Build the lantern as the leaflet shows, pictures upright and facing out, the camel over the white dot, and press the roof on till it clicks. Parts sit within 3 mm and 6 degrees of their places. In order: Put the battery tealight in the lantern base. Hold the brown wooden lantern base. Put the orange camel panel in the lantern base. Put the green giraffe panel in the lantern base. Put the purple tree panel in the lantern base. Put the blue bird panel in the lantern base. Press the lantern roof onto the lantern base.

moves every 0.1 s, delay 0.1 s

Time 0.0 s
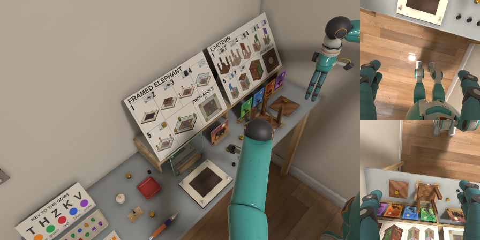C546 R616668441500600501439501421126t500425646i512574647m488574647e687627423 L538685354500600499560501580126t500575645i512426647m488426647e522638282

hold
B503501498
B511504493
B523508487
B534511480
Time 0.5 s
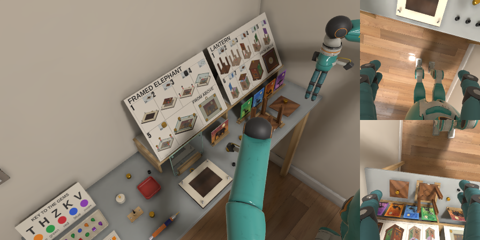C546 R615668442500600501437500422126t500425646i512574647m488574647e684627423 L535685358500600499562501579126t500575645i512426647m488426647e517638286

B544514474
B552517469
B557518466
B561519464
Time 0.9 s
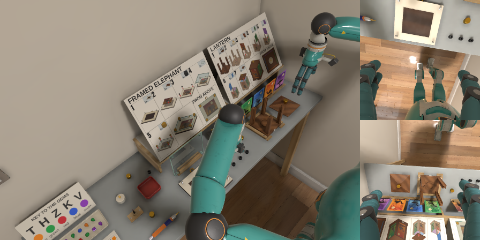C546 R605668453500600501431501428126t500425646i512574647m488574647e673627427 L518685375500600499569501573126t500575645i512426647m488426647e494638306

B562520463
B562520463
B559519465
B554517468
